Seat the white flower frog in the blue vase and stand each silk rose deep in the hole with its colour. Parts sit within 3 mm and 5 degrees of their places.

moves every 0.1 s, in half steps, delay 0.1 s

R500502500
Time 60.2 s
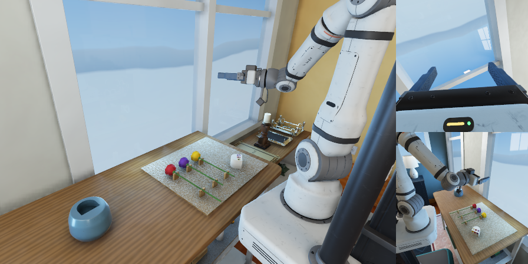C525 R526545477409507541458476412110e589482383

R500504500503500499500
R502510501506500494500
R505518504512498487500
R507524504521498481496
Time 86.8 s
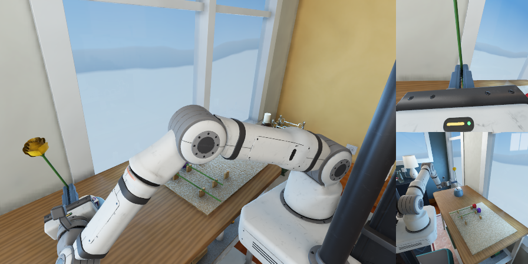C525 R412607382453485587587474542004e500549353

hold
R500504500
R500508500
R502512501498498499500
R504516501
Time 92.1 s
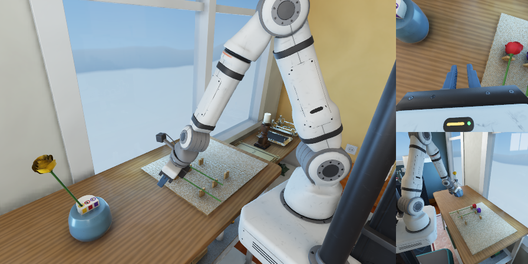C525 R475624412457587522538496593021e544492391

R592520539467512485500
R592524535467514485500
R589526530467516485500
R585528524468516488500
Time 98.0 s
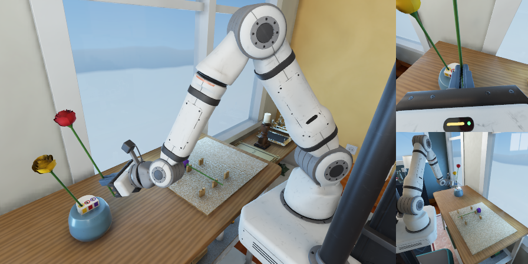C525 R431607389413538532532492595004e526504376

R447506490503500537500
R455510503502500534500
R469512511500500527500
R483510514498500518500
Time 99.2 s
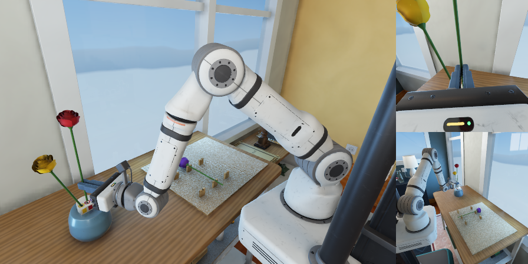C525 R417609388406506533533500595004e510521374

R502522501
R502526501
R500526500502500501500
R501526498
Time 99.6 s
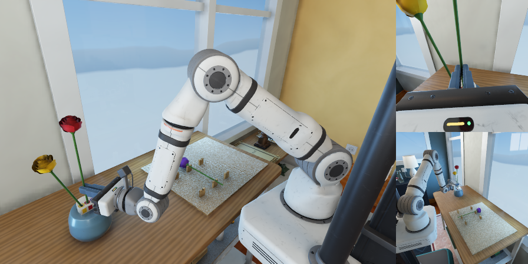C525 R417614388406505533533501595004e508525373

R501526498501500503500
R503524499
R500520500
R500512500
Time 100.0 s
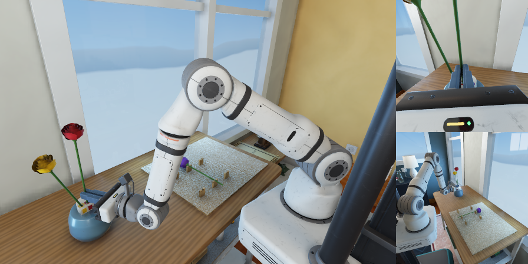C525 R417619388405503533533500595004e504530373

R500508500
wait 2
R500504500500500500510
R500504500500500500508
hold
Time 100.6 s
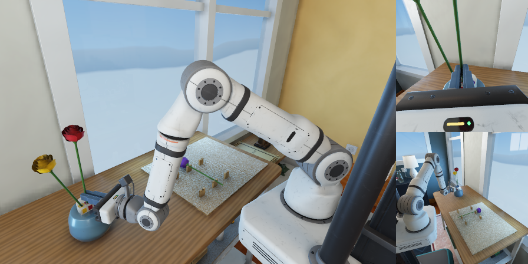C525 R417619388406503533533500595004e504531373

hold
hold
hold
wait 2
R509500497
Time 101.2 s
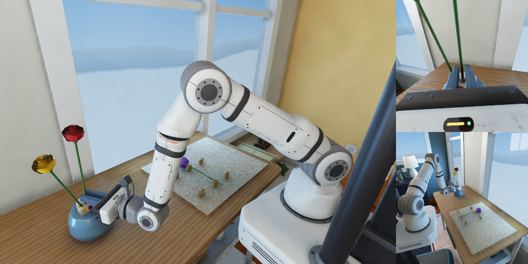C525 R417619388405503533533500595012e504531373

R523496493
R540492487501500498500
R553490485502500494500
R562490490502500486500
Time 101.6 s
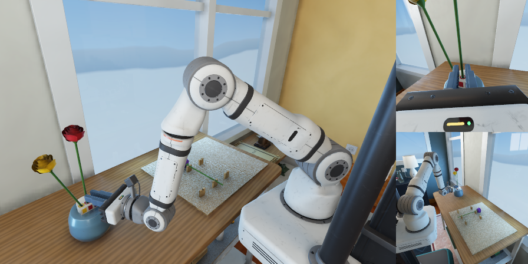C525 R425618385406505532532499595012e507527370

R565490499503500476500
R565494514503502470500
R565500527503504465503
R565506539501506463500
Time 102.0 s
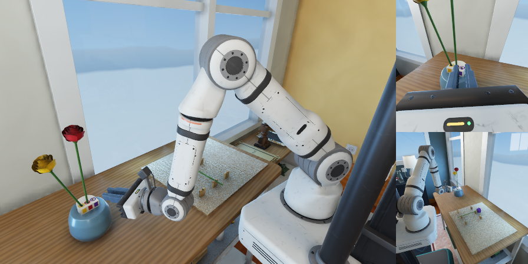C525 R437616387408520533532492594012e514517371

R567506546500506460500
R570508551499508462500
R571510554497508463500
R573512556495508463500
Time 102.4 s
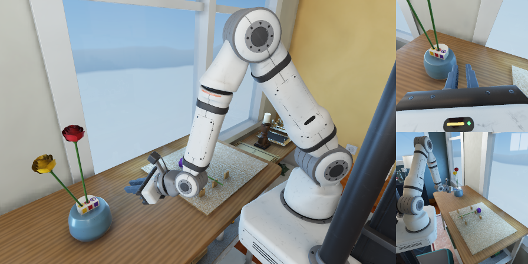C525 R451617396418544538533482593015e526505377

R576512559491508462500
R580512561488510465503
R580514561485510466500
R581514563483512467500
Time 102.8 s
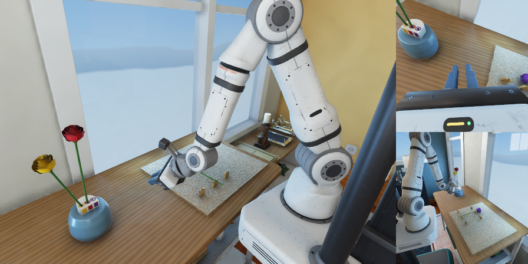C525 R467619409435566538534480592015e538495385

R581516563480512469500
R581516561477512472500
R582518559474514475500
R580518559471514478500
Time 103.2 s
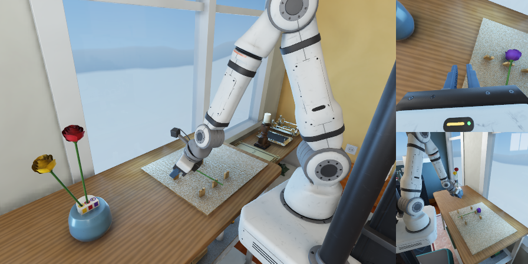C525 R484622422454583531538487592018e549490394

R579520556470516482503
R578522554469516486500
R576524551468518488500
R573528548468518490500
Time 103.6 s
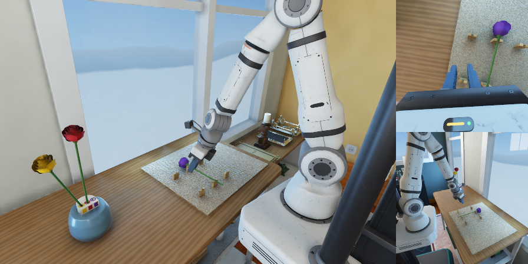C525 R500624434468593515547502588021e557488402

R570532543467518492500
R563532539466516496500
R556534534467516498500
R546538527466514500500
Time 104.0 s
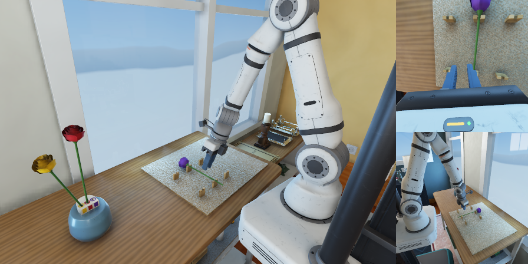C525 R514630443472596495558521579021e559490414

R534540517468510501500
R520534508477506501500
R510526503485502500500
R504514499492500500500
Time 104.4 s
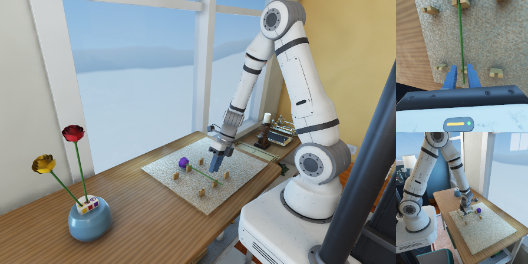C525 R521637446471593478562536569021e558496429

hold
hold
hold
R498506499
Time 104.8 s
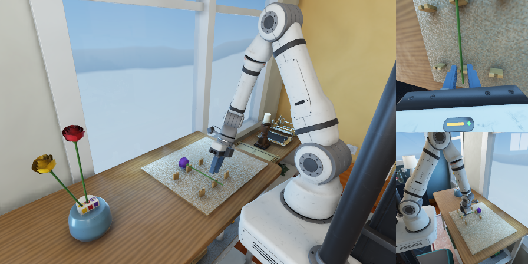C525 R521638446471593476562537569021e558498431

R497512497500502500500
R493520496
R492526493502502501500
R490530493
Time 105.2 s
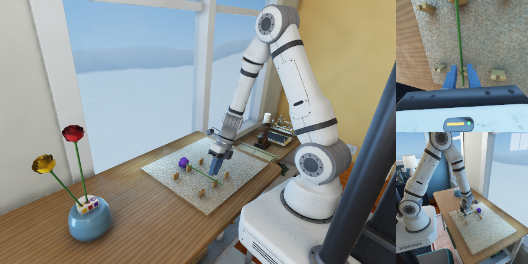C525 R520640445471593476563537568021e556499432

R492528491
R493522496500502500500
R495516496
hold
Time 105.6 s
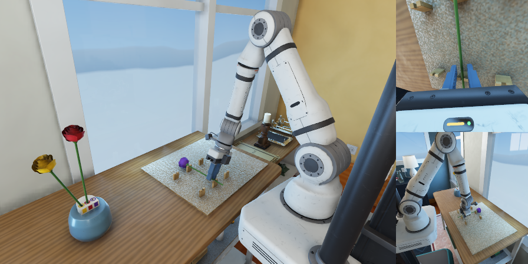C525 R518645444471593477564537568021e552502435

hold
hold
R502502501500500500479
hold
hold
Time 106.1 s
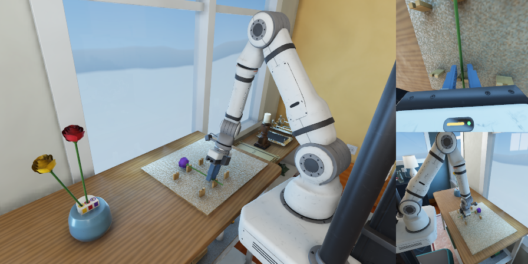C525 R518646444470593477564537567021e551503436

hold
hold
hold
hold
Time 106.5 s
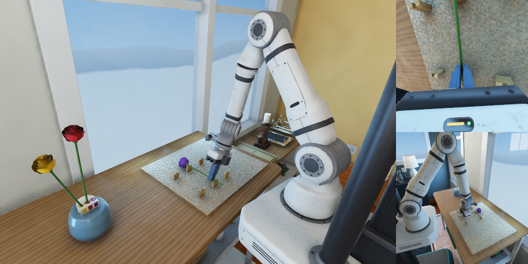C525 R518646444470593477564537567004e552503436

hold
R501494498
R500484500
R496468499506500500500
R494456500513498500500
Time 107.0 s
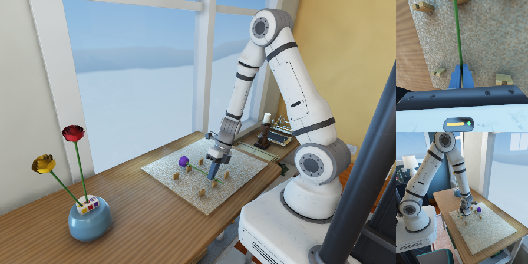C525 R518643444470593477564537568004e553501434

R485448500521498498500
R475448499530496499500
R465454491534494500500
R457458484535492503500
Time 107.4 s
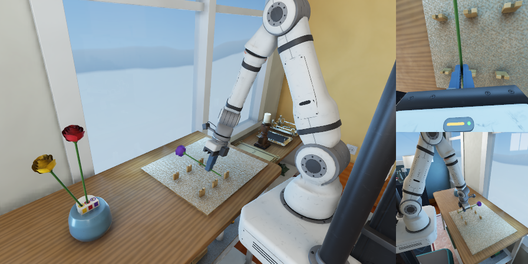C525 R514632444472596493562524574004e557493421

R448462478536490505500
R442466471536488507500
R433468466534488511500
R428470463531488514500
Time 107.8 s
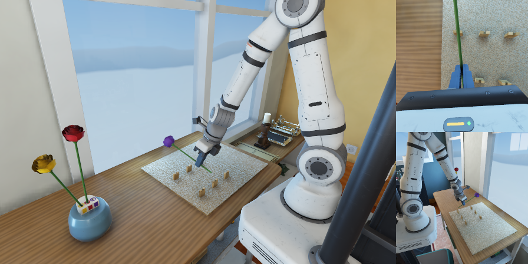C525 R501622438466592518555504583004e559488404

R425474458531490516500
R424474455530490518500
R421476452529490522500
R419478450526490525500
